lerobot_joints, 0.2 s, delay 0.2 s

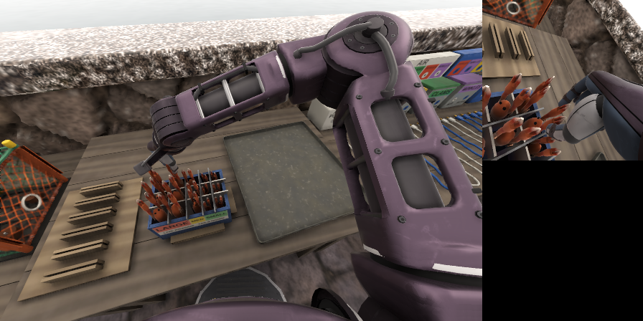R joints 115 4 -105 109 75 -50 67, 394 180 183, 0 0 -100, 63 78 0, 17, tips 13 19 104, 13 60 105, 6 37 54, -8 35 48, -18 35 44. Torso joints 632. Base. Head -1 50. Camera 128 -3 516, 64 -2 -77, -3 -100 0
{"j1.pos": 115.3, "j2.pos": 3.7, "j3.pos": -104.5, "j4.pos": 109.5, "j5.pos": 74.8, "j6.pos": -49.8, "j7.pos": 66.6, "grip.pos": 21, "thumb_x.pos": 12.9, "thumb_y.pos": 18.8, "thumb_z.pos": 104.5, "index_x.pos": 13.0, "index_y.pos": 59.7, "index_z.pos": 105.4, "middle_x.pos": 5.6, "middle_y.pos": 37.5, "middle_z.pos": 53.7, "ring_x.pos": -8.1, "ring_y.pos": 35.3, "ring_z.pos": 47.8, "little_x.pos": -18.2, "little_y.pos": 34.8, "little_z.pos": 43.6, "t1.pos": 631.7, "forward.pos": 0.0, "left.pos": 0.0, "turn_left.pos": 0.0, "pan.pos": -1.5, "tilt.pos": 50.0}

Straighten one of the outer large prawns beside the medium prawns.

{"j1.pos": 115.2, "j2.pos": 3.6, "j3.pos": -104.4, "j4.pos": 109.4, "j5.pos": 74.5, "j6.pos": -49.8, "j7.pos": 67.1, "grip.pos": 2, "thumb_x.pos": 12.9, "thumb_y.pos": 26.1, "thumb_z.pos": 103.2, "index_x.pos": 13.7, "index_y.pos": 53.1, "index_z.pos": 103.8, "middle_x.pos": 5.7, "middle_y.pos": 37.5, "middle_z.pos": 53.6, "ring_x.pos": -8.1, "ring_y.pos": 35.4, "ring_z.pos": 47.6, "little_x.pos": -18.0, "little_y.pos": 34.8, "little_z.pos": 43.6, "t1.pos": 631.7, "forward.pos": -0.2, "left.pos": 0.1, "turn_left.pos": 0.0, "pan.pos": -1.5, "tilt.pos": 50.0}
